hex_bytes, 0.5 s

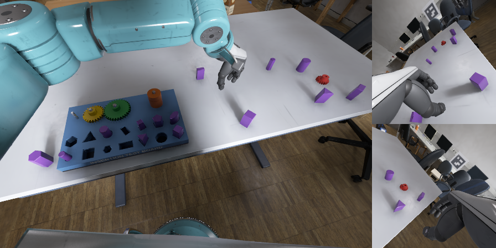R 482 264 282, 0 100 0, 89 0 46, 35, tips 15 22 124, 21 72 126, 4 72 125. L 125 326 370, 0 100 -1, -73 0 -68, 36, tips 15 -21 124, 21 -73 126, 4 -73 125. Camera 428, 0 83 55, 100 0 0

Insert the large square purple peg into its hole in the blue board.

800800800800800800A32800800800800800800800800800CC78748EF7F87FD6FE9E1800800800800800800800800800
